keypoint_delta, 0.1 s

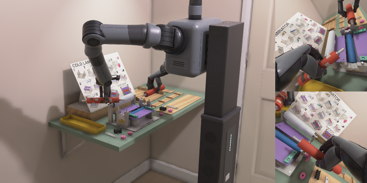R 99 653 2034, -1 100 0, -80 -1 60, 25, tips 17 25 123, 25 67 124, 6 67 124, -14 67 121. L -170 652 1870, 0 100 0, -1 0 -100, 26, tips 17 -26 124, 25 -68 124, 6 -68 124, -14 -68 121. Base. Camera 799, 0 31 95, 100 0 0

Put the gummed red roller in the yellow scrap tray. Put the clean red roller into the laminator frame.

R468495448488500507512501490t504531489i499483495m500492497r500494498 L455516482492500516507500485t503468488i499517494m500510496r500504499 B500500500
